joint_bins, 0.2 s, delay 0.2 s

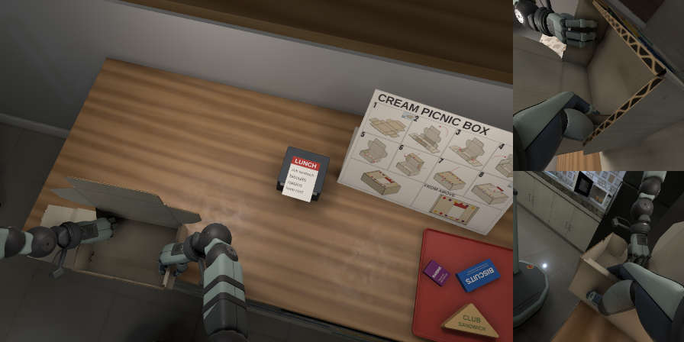R joints 105 17 34 71 -5 -62 -85, 483 -74 895, -35 2 -94, -12 99 7, 3, tips 17 35 101, 25 51 104, 4 51 103, -10 51 102. L joints 124 12 7 108 -17 14 -76, 531 139 876, 29 15 -95, -50 87 -1, 0, tips 11 -29 105, 18 -39 104, 4 -43 103, -10 -43 101. Torso joints 735. Base. Camera 406 -318 1952, 35 11 -93, 30 -95 0

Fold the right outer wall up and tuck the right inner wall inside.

128 128 128 128 128 128 128 0 128 128 128 128 128 128 128 127 127 127 129 128 128 128 128 128 128 128 128 0 128 128 128 128 128 128 128 128 128 128 128 128 128 128 128 128
